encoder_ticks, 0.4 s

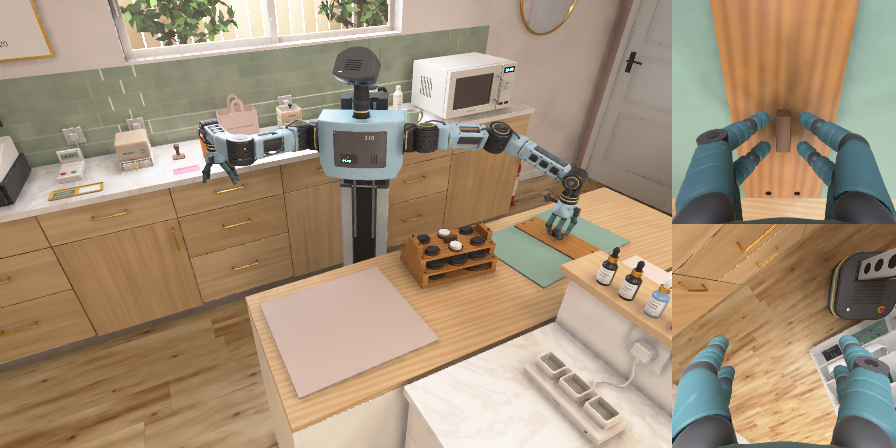R joints 98 26 85 116 83 88 -52, 78 -591 182, 0 0 -100, 0 100 0, 112, tips 19 -66 131, 19 66 131, -19 66 131, -19 -66 131. L joints 96 111 -117 57 -80 71 73, 142 753 40, 0 0 -100, -62 79 0, 29, tips 19 23 131, 19 -23 131, -19 -23 131, -19 23 131. Torso joints 686. Base. Camera 1506 144 916, -83 -15 -54, -15 99 -4
3158,2348,3017,3364,2994,3053,1454,112,19,-66,131,19,66,131,-19,66,131,-19,-66,131,3143,3310,721,2699,1134,2861,2883,29,19,23,131,19,-23,131,-19,-23,131,-19,23,131,686,0,0,2048

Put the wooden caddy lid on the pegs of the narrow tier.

3158,2348,3017,3364,2994,3053,1454,112,19,-66,131,19,66,131,-19,66,131,-19,-66,131,3142,3311,722,2700,1134,2861,2883,14,19,14,131,19,-15,131,-19,-15,131,-19,15,131,686,0,0,2048
